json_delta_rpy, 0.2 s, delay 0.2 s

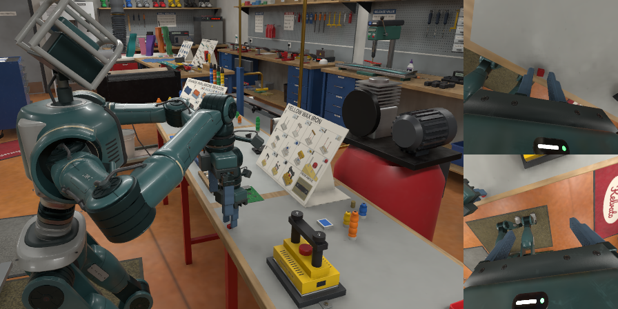R 358 -333 232, 0 0 -100, 0 -100 0, 110. L 449 -111 26, -1 1 -100, 34 -94 -1, 28. Base. Camera 156 -1051 622, 28 89 -36, 95 -31 -1

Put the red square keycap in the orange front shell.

{"left": {"position": {"x": 0.2, "y": -0.2, "z": -0.7}}}
